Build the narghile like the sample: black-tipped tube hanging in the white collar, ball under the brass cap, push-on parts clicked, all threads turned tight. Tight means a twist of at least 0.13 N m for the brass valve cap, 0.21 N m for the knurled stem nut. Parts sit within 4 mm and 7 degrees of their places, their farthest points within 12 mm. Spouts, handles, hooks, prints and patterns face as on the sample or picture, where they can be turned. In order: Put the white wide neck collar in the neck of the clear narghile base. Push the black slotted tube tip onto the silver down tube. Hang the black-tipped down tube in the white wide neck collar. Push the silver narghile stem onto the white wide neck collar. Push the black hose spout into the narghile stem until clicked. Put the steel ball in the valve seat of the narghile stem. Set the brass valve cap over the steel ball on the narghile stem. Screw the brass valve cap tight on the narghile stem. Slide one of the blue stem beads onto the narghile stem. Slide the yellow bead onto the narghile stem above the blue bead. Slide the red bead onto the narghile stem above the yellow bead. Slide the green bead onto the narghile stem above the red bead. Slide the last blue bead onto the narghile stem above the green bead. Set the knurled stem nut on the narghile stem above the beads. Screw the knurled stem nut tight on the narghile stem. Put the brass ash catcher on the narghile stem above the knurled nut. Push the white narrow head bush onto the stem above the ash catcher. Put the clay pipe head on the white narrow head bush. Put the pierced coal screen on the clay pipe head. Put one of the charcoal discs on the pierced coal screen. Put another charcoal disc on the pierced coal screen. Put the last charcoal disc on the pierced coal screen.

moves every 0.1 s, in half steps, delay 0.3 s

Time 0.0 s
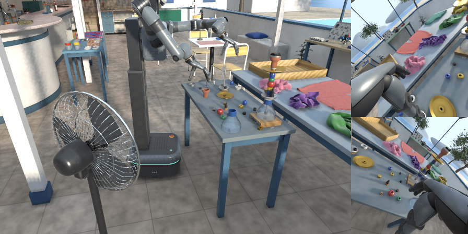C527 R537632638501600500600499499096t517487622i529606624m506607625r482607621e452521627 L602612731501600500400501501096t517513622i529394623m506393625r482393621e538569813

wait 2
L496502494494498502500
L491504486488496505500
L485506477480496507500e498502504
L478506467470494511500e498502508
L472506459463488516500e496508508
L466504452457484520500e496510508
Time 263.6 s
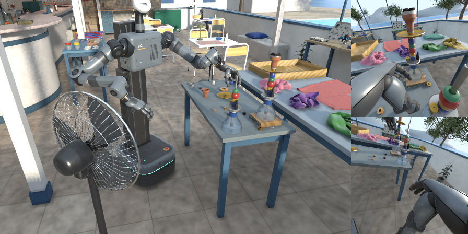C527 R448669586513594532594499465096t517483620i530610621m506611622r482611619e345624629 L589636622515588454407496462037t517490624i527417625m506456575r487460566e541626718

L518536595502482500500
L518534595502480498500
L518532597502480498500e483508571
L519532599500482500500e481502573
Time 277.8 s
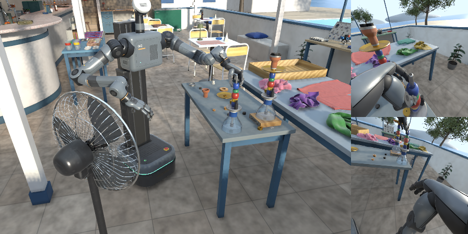C527 R448669586513594532593499465096t517483620i530610621m506611622r482611619e345624629 L587628595498587451400498501016t515477624i525432625m506455564r486457556e543613705

Lt499502500i500498500
Lt500502500i500497500
Lt500505500i500494500m500500502r500501502
L498498498t501506500i501494500m500501505r500501505
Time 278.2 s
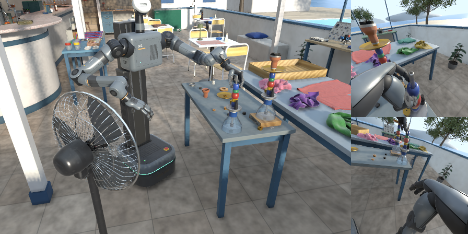C527 R448669586513594532594499465096t517483620i530610621m506611622r482611619e345624629 L588629596498587451400497500019t516479624i525431625m506455564r486457556e543614705

Lt501504500m500502507r500501505
R498500500 Lm500501508r500501505
Lt501500500i500499500r500501505
L500494508m500499504r500501505
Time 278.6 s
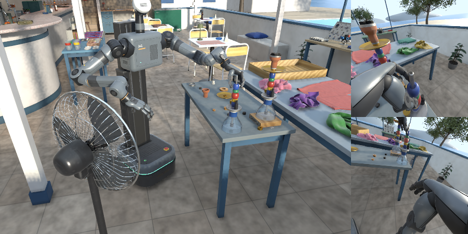C527 R448669586513594532594500465096t517483620i530610621m506611622r482611619e345624629 L587629595497587451400497500027t516484624i526425625m506456567r487458559e543614705

L501484522
L500472544498504500500
L495462568494510500500m500500501
R502498502 L490466589490518502500
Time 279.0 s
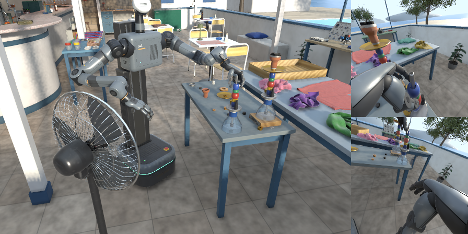C527 R448669586513594532594500465096t517483620i530610621m506611622r482611619e345623629 L588628597498587451400497500028t517484624i526424625m506456574r487459565e543614705

L481482601486526507500e510524622
L473494605484530507500
L469500606482532507500
L467504604482532509500
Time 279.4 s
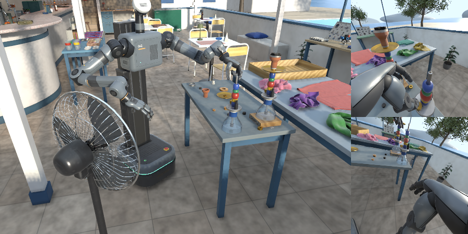C527 R448669586513594532594499465096t517483620i530610621m506611622r482611619e345624629 L586622609493585448400497508028t517484624i526424625m506456575r487459566e546617719

L465506602482532509500
L464506600482534507500
R498500500 L465508602482534507500
L467508602482532507500
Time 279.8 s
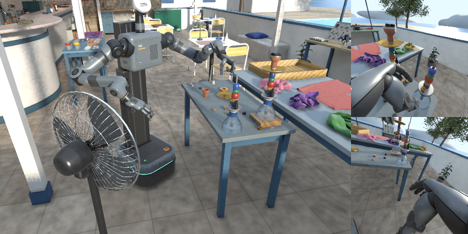C527 R448669586513594532594499465096t517483620i530610621m506611622r482611619e345623629 L579621635474576440406494533028t517484624i526424625m506456575r487459566e543622748

R500500500 L469508602482532507500
L470508595484530507500
L474508583486526507500
L481506565488522505500
